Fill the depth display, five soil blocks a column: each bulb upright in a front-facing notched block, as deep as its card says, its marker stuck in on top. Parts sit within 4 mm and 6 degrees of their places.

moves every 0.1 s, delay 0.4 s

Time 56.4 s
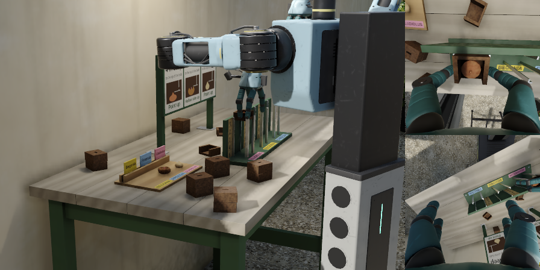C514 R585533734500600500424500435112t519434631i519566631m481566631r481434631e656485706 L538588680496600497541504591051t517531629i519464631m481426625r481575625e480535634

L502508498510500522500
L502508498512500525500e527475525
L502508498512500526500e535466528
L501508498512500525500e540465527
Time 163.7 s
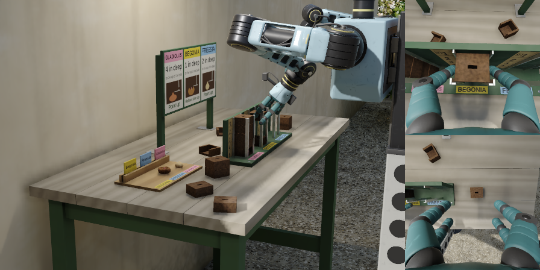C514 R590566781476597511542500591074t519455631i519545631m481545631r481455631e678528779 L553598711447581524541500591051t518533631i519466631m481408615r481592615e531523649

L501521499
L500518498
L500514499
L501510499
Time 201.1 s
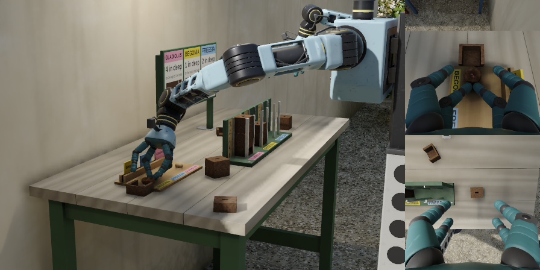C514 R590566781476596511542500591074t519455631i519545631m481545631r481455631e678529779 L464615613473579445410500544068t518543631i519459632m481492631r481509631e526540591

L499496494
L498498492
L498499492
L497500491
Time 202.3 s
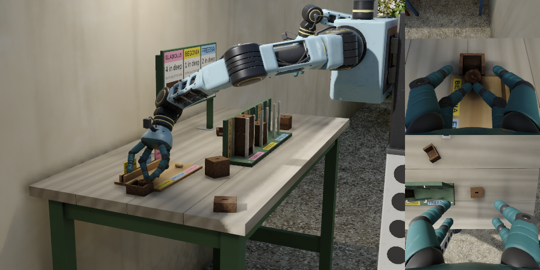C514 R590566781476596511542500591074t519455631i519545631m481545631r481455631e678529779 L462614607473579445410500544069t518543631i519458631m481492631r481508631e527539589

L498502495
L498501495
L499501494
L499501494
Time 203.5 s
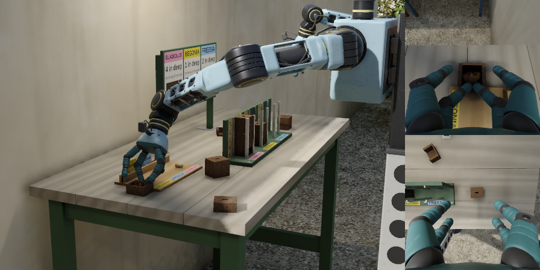C514 R590566781476597511542500591074t519455631i519545631m481545631r481455631e678529779 L459616602473579445410500544069t518543631i519458631m481492631r481508631e527540587

L503499505510499496500
L502501503516500492500
L501503501523500489500
L501504499528500487500
L501505498531500486500
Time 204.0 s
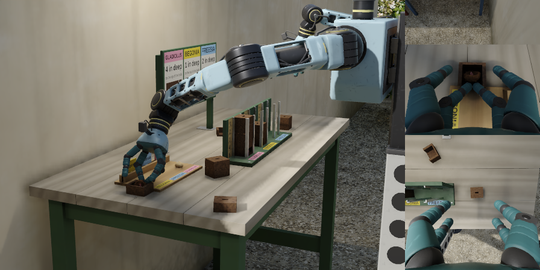C514 R590566781476597511542500591074t519455631i519545631m481545631r481455631e678529779 L460616603474580446410500544069t518543631i519458631m481492631r481508631e527539587

L500505497530500486500
L499504497525500489500
L499502499518500493500
L500501499510500497500
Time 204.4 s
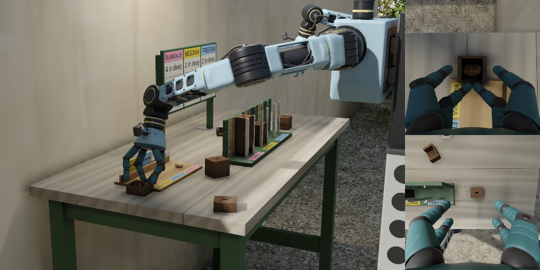C514 R590566781476596511542500591074t519455631i519545631m481545631r481455631e678529779 L460617604484593466410501543069t518543631i519458631m481492631r481508631e529539583

L501501500
L501502499
hold
hold
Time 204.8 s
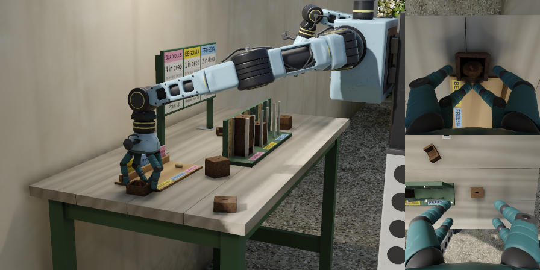C514 R590566781476596511542500591074t519455631i519545631m481545631r481455631e678529779 L460619604498600496410500544069t518543631i519458631m481492631r481508631e530541582

hold
hold
Lt500490500i500510500m500494499r500506499
Lm500492501r500509501
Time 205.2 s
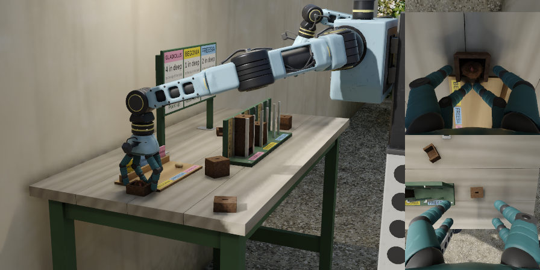C514 R590566781476596511542500591074t519455631i519545631m481545631r481455631e678529779 L460620604499600500410499544069t518543631i519458631m481492631r481508631e530542582

Li500508500m500491501r500509501
Lm500490502r500511502
Lt500496500i500505499m500490501r500510501
Lt500495499i500507498m500490500r500510500
Lt500493499i500509498m500491500r500510500
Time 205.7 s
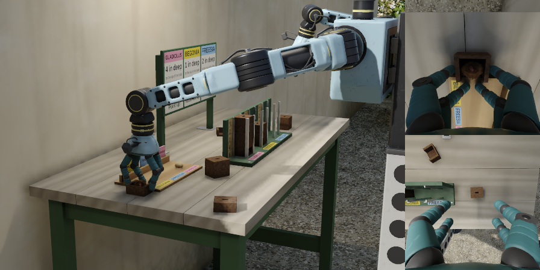C514 R590566781476596511542500591074t519455631i519545631m481545631r481455631e678529779 L460620604499600500410499544054t518535631i519465632m481486632r481515632e530542582

Lt500493499i500510498m500490500r500510500
Lt501492499i500512499m500490500r500510500
Li500513499m500489500r500510499
hold
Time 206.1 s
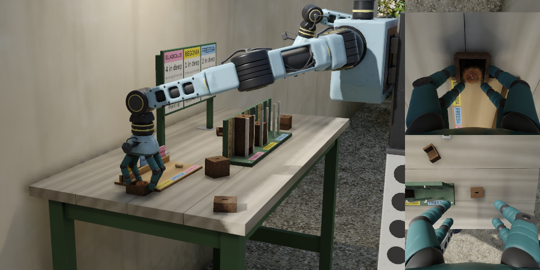C514 R590566781476596511542500591074t519455631i519545631m481545631r481455631e678529779 L460620604499600500410500544052t518533631i519465631m481475632r481526632e530542582

hold
hold
L501493500
L502486501
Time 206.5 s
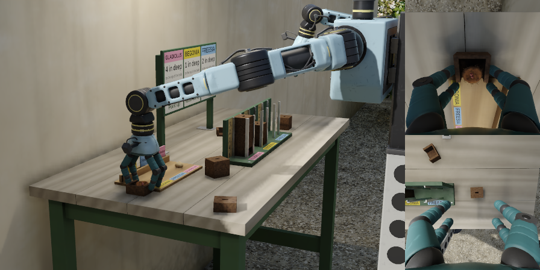C514 R590566781476596511542500591074t519455631i519545631m481545631r481455631e678529779 L460620604499600500410500544052t519533631i519466631m481464632r481537632e530542582

L505477505500503500500
L510471513500508500500
L521467528501518499500
L532467544501527499500e507485488
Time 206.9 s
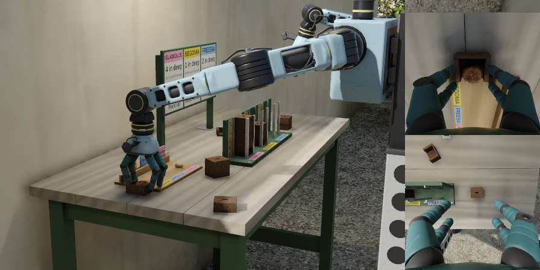C514 R590566781476597511542500591074t519455631i519545631m481545631r481455631e678529779 L460619604499600500410500544052t519533631i519466631m481462632r481539632e530542581

L540466555501533499500
L544465561500536499500
L545465563500538499500
L545465563501539499500
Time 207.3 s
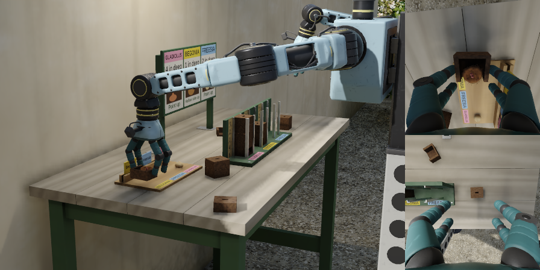C514 R590566781476597511542500591074t519455631i519545631m481545631r481455631e678529779 L466608612499600500419499559051t519533631i519466631m481462632r481539632e533537577

L545465563501538499500
L546465563501537499500
L548468563501535499500e485489527
L551472563501532498500e484489531
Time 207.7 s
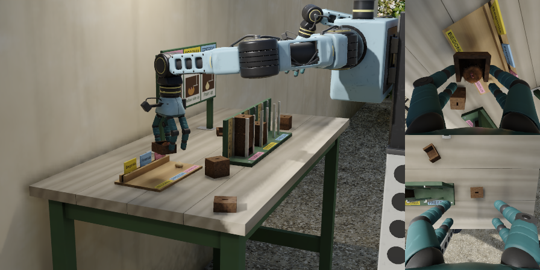C514 R590566781476597511542500591074t519455631i519545631m481545631r481455631e678529779 L479597631499600500447499585051t519533631i519466631m481462632r481539632e533534576

L554478562501528498500e484490535
L556483561500524499500e484490541
L559488560500519499500
L561492560501516499500
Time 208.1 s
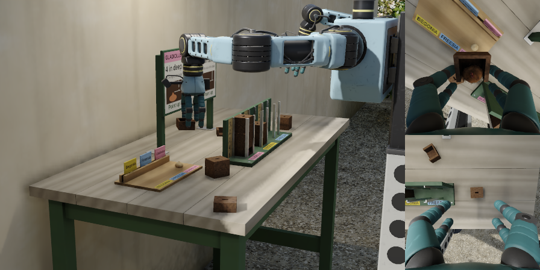C514 R590566781476597511542500591074t519455631i519545631m481545631r481455631e678529779 L495585652499600501488499599051t519533631i519466631m481462632r481539632e530531582

L562495560501514499500
L561496559501513499500
L561496559501513499500
L561496558501513499500
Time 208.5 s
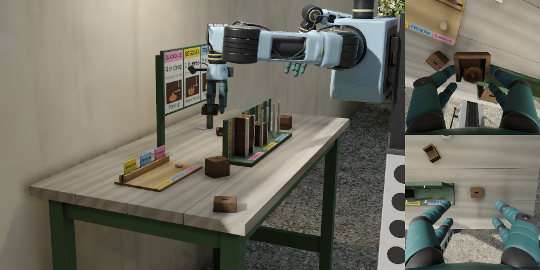C514 R590566781476597511542500591074t519455631i519545631m481545631r481455631e678529779 L514580673500600500515500599051t519533631i519466631m481462632r481539632e524527595

L556496552501512499500
L548496545501510499500
L536497532502507499500
L524499521502505499500
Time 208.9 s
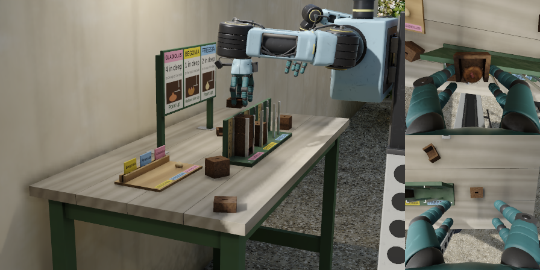C514 R590566781476597511542500591074t519455631i519545631m481545631r481455631e678529779 L535578694500600500531500595051t519533631i519466631m481462632r481539632e521526616

L513504510
L506509504
L502510500
L501508499
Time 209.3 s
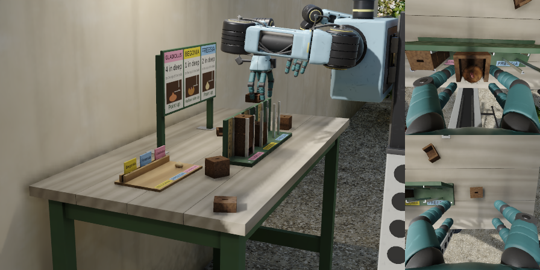C514 R590566782476597511542500591074t519455631i519545631m481545631r481455631e678529779 L551577709501600500541500591051t519533631i519466631m481462632r481539632e525525635

L501505499
hold
hold
hold
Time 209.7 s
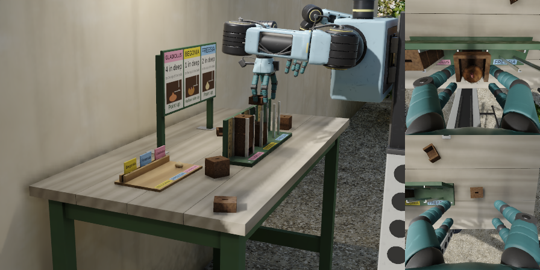C514 R590566781476597511542500591074t519455631i519545631m481545631r481455631e678529779 L553580711502600501543498590051t519533631i519466631m481462632r481539632e526526638

hold
hold
L500500498
L500500497
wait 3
L500500499498500497500
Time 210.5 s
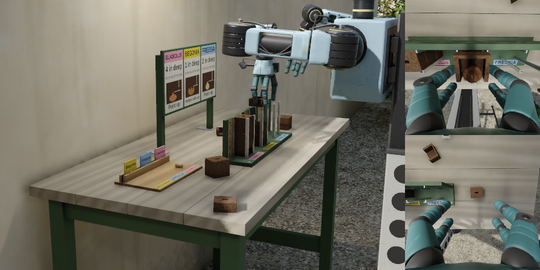C514 R590566781476596511542500591074t519455631i519545631m481545631r481455631e678529779 L553581711502600501543498590051t519533631i519466631m481462632r481539632e526527638

L500502500496500494500
L500504500496500494500
L500506499497500495500
L500506499
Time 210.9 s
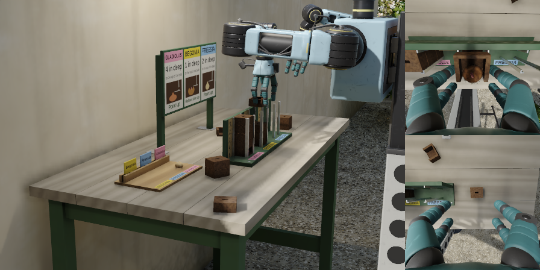C514 R590566781476596511542500591074t519455631i519545631m481545631r481455631e678529779 L553581711502600501543498590051t519533631i519466631m481462632r481539632e525527638

L500506499500500500500
L500506499502501503500
L501506498503501505500
L501506498503500505500
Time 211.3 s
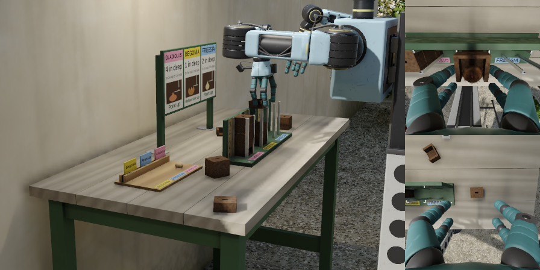C514 R590566782476597511542500591074t519455631i519545631m481545631r481455631e678529779 L553583711509600496543499590051t519533631i519466631m481462632r481539632e526529639

L502505498502500505500
L501503498
hold
hold
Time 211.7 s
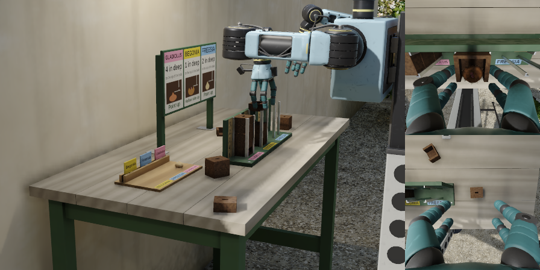C514 R590566782476596511542500591074t519455631i519545631m481545631r481455631e678529779 L553585711505600498544499590051t519533631i519466631m481462632r481539632e526529639

L501505498501499500500
L501511498502499500500
L501517498503499501500
L500520498503499501500t499499500i500502500m500495499r500504500e499506497
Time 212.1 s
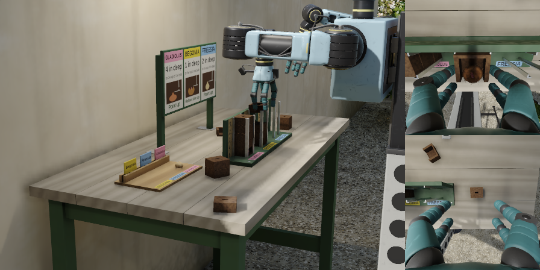C514 R590566782476597511542500591074t519455631i519545631m481545631r481455631e678529779 L553587711502600500544500590051t520533631i519466631m481462632r481539632e526529639

L500520498503499501500t498499500i500503500
L500519498t497498500i500504499
L501514498502500500500t498496499i500506498
L501510498t499494499i500507498
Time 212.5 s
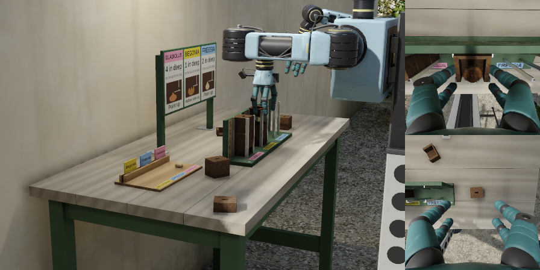C514 R590566781476596511542500591074t519455631i519545631m481545631r481455631e678529779 L553591711501600502543498590052t519533631i519466631m481462632r481539632e525531638

Lt501492499i500508498
hold
hold
hold
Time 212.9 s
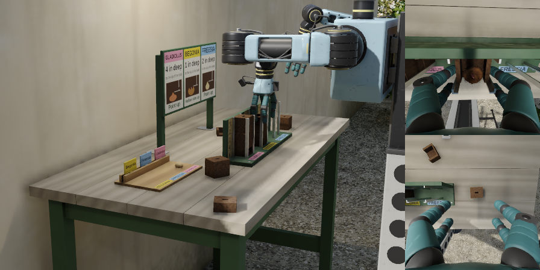C514 R590566782476597511542500591074t519455631i519545631m481545631r481455631e678529779 L553597711501600504542496591053t517535631i519466631m481458631r481543632e525533637

Lt500510500i500491500
Lt500517499i500485500
Lt499524498
Lt500508500i500492500
Lt501496500i500500501
